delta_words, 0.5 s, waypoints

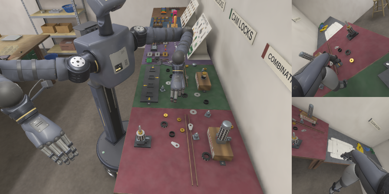R -300 480 314, 0 100 0, 85 0 -53, 96, tips 15 -12 123, 21 106 124, 4 106 125, -13 107 122, -28 104 102. L 127 656 739, 0 100 0, 13 0 99, 49, tips 15 -15 124, 23 -79 125, 6 -79 125, -10 -40 66, -22 -39 59. Camera 753, -3 66 75, 100 5 0

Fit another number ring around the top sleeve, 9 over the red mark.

R right 0t500500500r500500500 L right 93 down 51 away 113 cw 10 close 1t500500500i500500500m500501500r500500500l500500500
